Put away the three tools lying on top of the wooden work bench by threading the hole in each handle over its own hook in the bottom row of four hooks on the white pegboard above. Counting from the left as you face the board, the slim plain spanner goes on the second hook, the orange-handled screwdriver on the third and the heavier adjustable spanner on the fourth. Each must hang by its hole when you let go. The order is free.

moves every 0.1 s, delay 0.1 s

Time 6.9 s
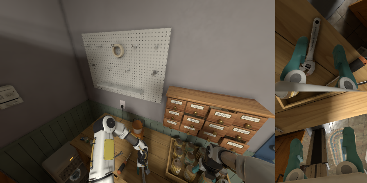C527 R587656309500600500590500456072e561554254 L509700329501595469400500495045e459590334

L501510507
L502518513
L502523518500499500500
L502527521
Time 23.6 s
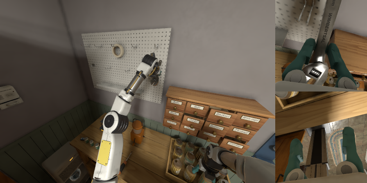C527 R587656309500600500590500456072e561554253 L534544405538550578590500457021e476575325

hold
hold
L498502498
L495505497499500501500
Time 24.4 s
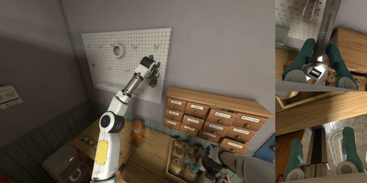C527 R587656309500600500590500456072e561554254 L530548405537552577590500457021e468577328

L486516495498500501500
L487516495497500501500
L488516496497500501500
L489515497498501501500
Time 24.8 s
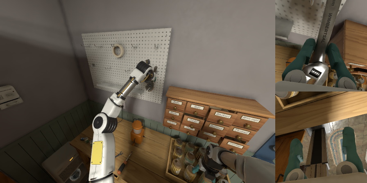C527 R587656309500600500590500456072e561554254 L525555404536555576590500457021e460581329

L492513498499501501500
L496511500499500501500
L500508501
L502505501
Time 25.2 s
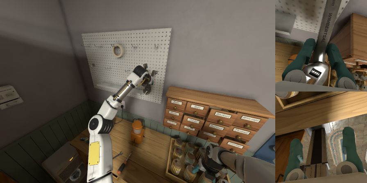C527 R587656309500600500590500456072e562554254 L522561404536557574590500457021e456584330

L502504500
L501504500
L500505501
L501506501
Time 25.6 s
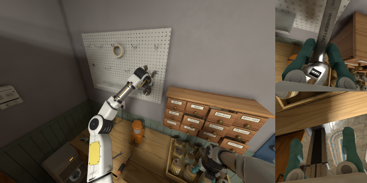C527 R587656309500600500590500456072e561554254 L523564405535556574590500457021e456585331

L502507502
L502507502502500499500
L502507503504500498500e495512505
L502506503506500497500
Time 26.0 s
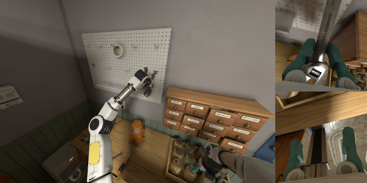C527 R587656309500600500590500456072e561554253 L524567407536556575590500457021e455587331

L503505503507500496500
L503506504508500496500
L502506504509500496500
L503505504509500496500
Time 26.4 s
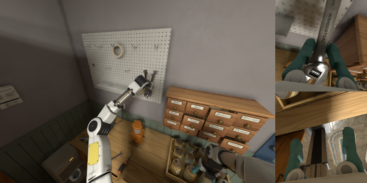C527 R587656309500600500590500456072e561554254 L525570409538547580590500457021e451592333

L503505505509500496500
L504505505509501496500
L503505504509501496500
L503504504509500496500
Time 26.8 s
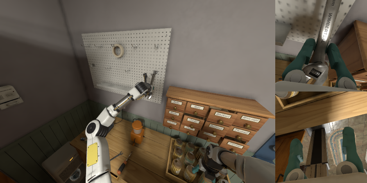C527 R587656309500600500590500456072e561554254 L526573412541534585590500457021e448597334

L504504505509500496500
L504504506509500495500
L504503507509500495500
L503503507509500496500
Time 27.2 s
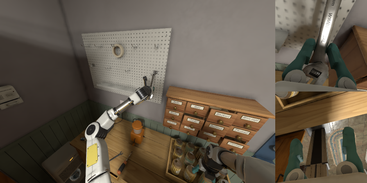C527 R587656309500600500590500456072e561554254 L528575415543520588590500457021e446602335

L504502506509500496500
L504502506509500496500
L504502506509500496500
L504501506509500496500
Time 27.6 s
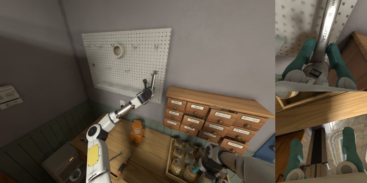C527 R587656309500600500590500456072e561554253 L529577419543505590590500457021e446609336

L504501506508500496500
L505501507508500496500
L505500507508500496500
L504500507507500497500
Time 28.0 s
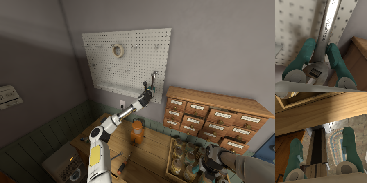C527 R587656309500600500590500456072e561554253 L531578422543492590590500457021e449615338

L504500507506500497500
L504500507505500497500
L504499506505500498500
L504499506505500498500
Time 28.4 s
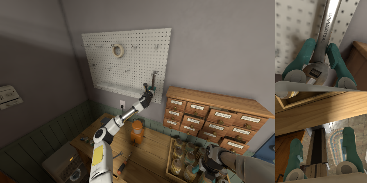C527 R587656309500600500590500456072e561554253 L533578426543483589590499456021e452619339

L504500504504500498500
L502501502
hold
L500499498501500500500
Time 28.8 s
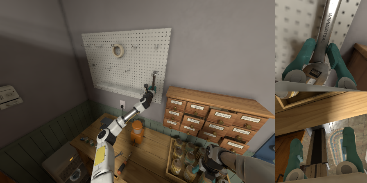C527 R587656309500600500590500456072e561554253 L534579428542479588590499456021e454622339

hold
L500498498
hold
hold
L500499498500500500526
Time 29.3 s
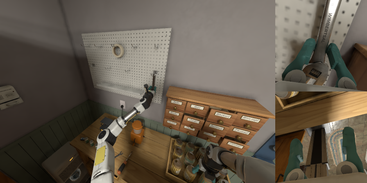C527 R587656309500600500590500456072e561554253 L534579428542478588590500456021e454622340

hold
hold
hold
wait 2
L500499498
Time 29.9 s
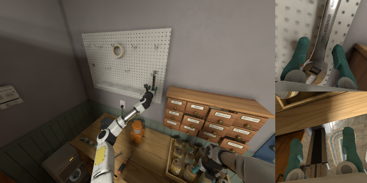C527 R587656309500600500590500456072e561554254 L534579428542478588590500456047e454622340

L498500494
L494501487
L490504479
L487505473
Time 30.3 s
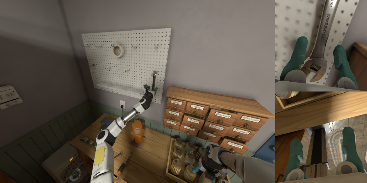C527 R587656309500600500590500456072e561554253 L533580426542478588590500456047e452623339

L486506469
L486506469
L489505475
L493503484
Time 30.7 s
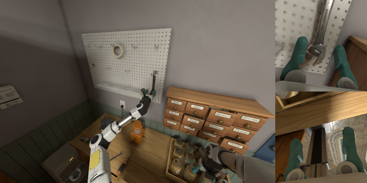C527 R587656309500600500590500456072e562554254 L527583414542478588590500456047e442629334

L497501491
hold
hold
hold
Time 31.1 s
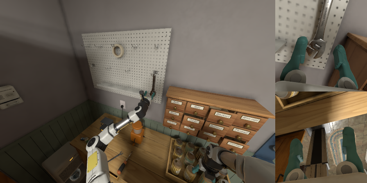C527 R587656309500600500590500456072e561554254 L525583411542478588590500456047e441629334

hold
L497502496498501500500
L493506493496503500500
L488511490494505499500
L482516487491506499500
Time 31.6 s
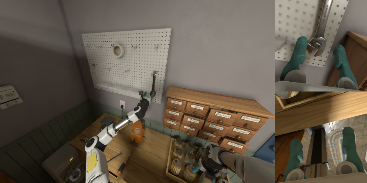C527 R587656309500600500590500456072e561554254 L524585410544481588589498455047e438629332

L476521484486507499500
L471526482482507499497
L467532484478505499500
L464536486475502499500
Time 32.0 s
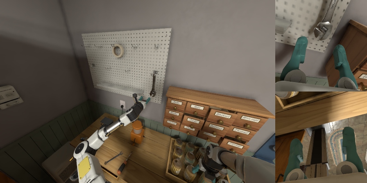C527 R587656309500600500590500456072e562554254 L513595403552498585584486448047e423628321

L466536491473498499500
L468536494472494499500
L471534497472491500500
L472532498473489500500
